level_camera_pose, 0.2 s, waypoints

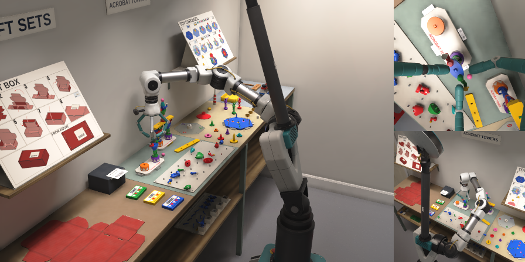R -205 901 1911, 0 100 0, -6 0 100, 35, tips 0 -24 168, 20 12 168, -20 12 167. Camera 1002, 0 40 91, 100 0 0
R449725728500600500494500600035t500500500i500500500m500500500

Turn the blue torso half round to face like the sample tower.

R451733727500600500493500600038t500499500i501501500m499501500
